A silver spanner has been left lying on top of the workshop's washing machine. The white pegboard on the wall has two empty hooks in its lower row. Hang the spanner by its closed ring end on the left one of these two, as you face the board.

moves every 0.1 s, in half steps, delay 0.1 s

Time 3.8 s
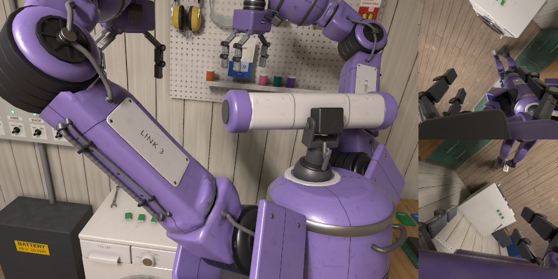C524 R528540469500600500422500437128e602515448 L455540403500600500578500563128e451520329

hold
R498504502e500510510 L498504502
R497516505498500498500e493530532 L495516505498500498500e491512506
R495528507e490548547 L493528508e486524509
R494536509e491554543 L493536508e483534508
R495542507500500498500e492552530 L495542507500500498500e481544508
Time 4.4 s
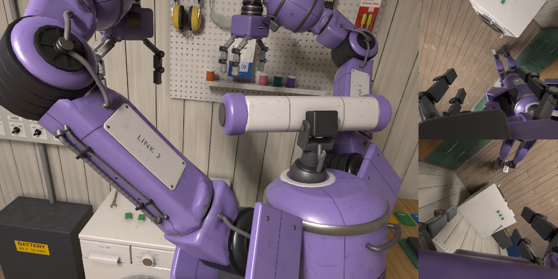C524 R527545470501600499422500437128e600521454 L454545404501600499578500563128e449522330

R487566515495500495500e483558534 L487566517495500495500e471558525
R472600531488500492500e469568546 L474598532490500492500e460568541
R468608540488500490500e465570546 L468604540488500490500e460570543
R471592537490500492500e468566540 L471590537490500492500e470564539
R481576525491500494500e472562533 L481576527492500493500e474560532
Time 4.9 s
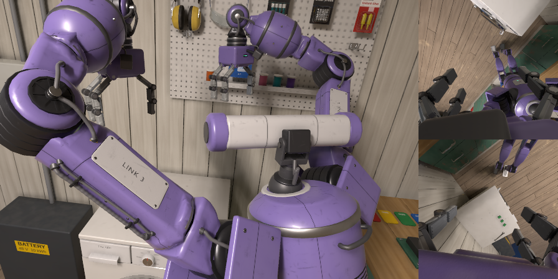C524 R521569477507599492422500437128e594538465 L448568411507599491578500563128e440538338

R487574515493500495500e476560530 L489572517492500493500e476560530
R488570513495500495500e479558525 L490568512495500495500e479558525
R485572517495500495500e481558525 L485572517495500495500e480558523
R486570519493500495500e482556522 L483568518493500495500e482556522
R487568517493500495500e484556520 L487566515493500495500e484554522
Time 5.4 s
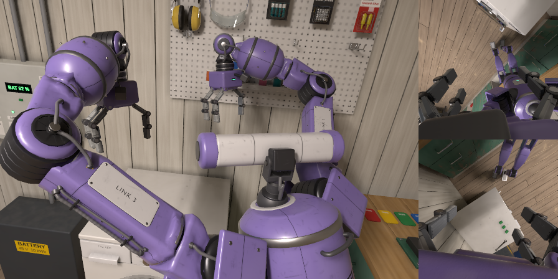C524 R517589482512598485422500437128e588555473 L444588417512598485578500563128e434555346

R492562512495500497500e485554517 L492562512495500497500e486554519
R493562508497500497500e485554517 L494562509495500497500e485554517
R491560508497500497500e487552515 L492558510497500497500e487550515
R490560510495500497500e487552515 L490558510497500497500e489550515
R492560512495500497500e487552515 L492558510495500497500e489550515
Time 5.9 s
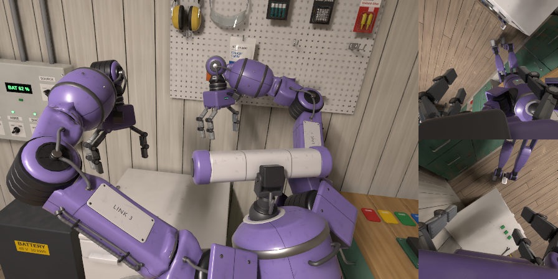C524 R514608486516597480422500437128e583573479 L441607420516597480578500563128e429573352

R494558509495500497500e489550515 L494558509495500497500e489550515
R493554508497500497500e488546513 L494554509497500497500e490548512
R493556508497500497500e490548512 L493554508497500497500e490548512
R493556508497500497500e490548512 L493554508497500497500e490548512
R493552508496500499500e492548512 L493552508497500497500e490546512
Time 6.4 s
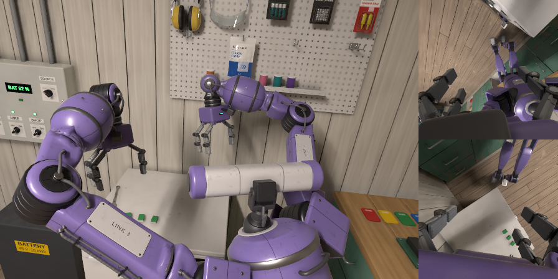C524 R513622488519595477422500437128e580583482 L439621422519596477578500563128e427583355

R493550508496500499500e492546510 L493550508498500498500e492546512
R495552507497500497500e490548510 L493552508496500499500e490548512
R495550507e490546510 L495550507e491546514
R495542507498500498500e491542508 L495540507498500498500e494542511
R497528505e493532506 L497526503e495530507
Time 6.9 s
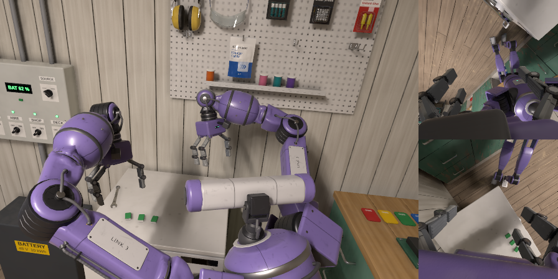C524 R511637490521594474422500437128e577599486 L437636425521594474578500563128e424599359

R498514502 L498514500500500498500
hold
L500504500
R500504500
hold
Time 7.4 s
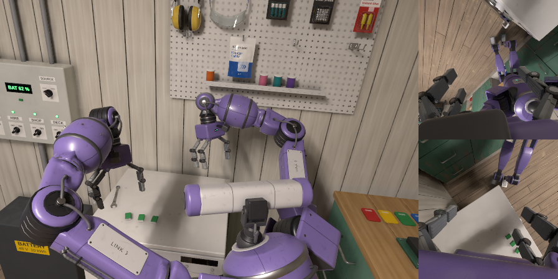C524 R511639490521594474422500437128e577600486 L437637425521594474578499563128e424600359

hold
R492504502
R481510506500502500500e481510508
R464520512502506500500e468518513
R448528517504516499500e457512509
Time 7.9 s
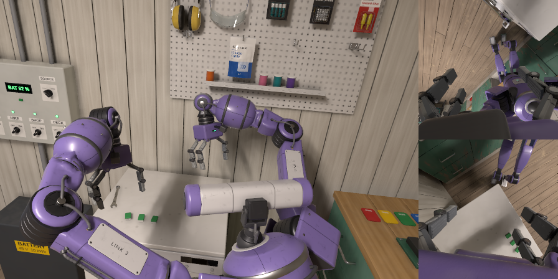C524 R506641492520594474421500439128e573603488 L437638425521594474578500563128e424601359

R431532523508532500500e451504502
R421536525513548501500e453500498
R425536524515558503500
R435530522515562503500
R443526518511564506500
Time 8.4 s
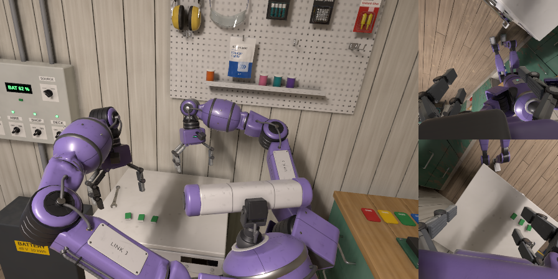C524 R489649498511597477404504474128e563603488 L437638425521594474578500563128e424601359

R444524516509566506500e489512506
R446522518508566507500e490518510
R445522520506566507500e490520510
R445522518504564507500e490522510
R446524518502564508460e490522510
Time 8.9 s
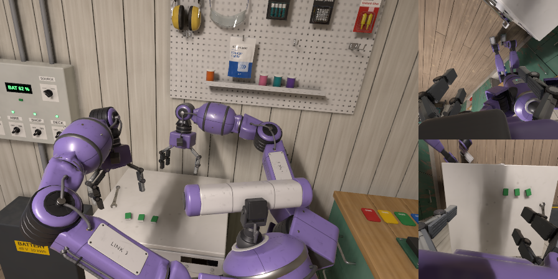C524 R472656503492598483409499541128e557608490 L437638425521594474578500563128e424601359

R446524518498564509460
R446522518496564511460
R446520518496564511500
R446520518494564511500
R446522518490564512460e485498497
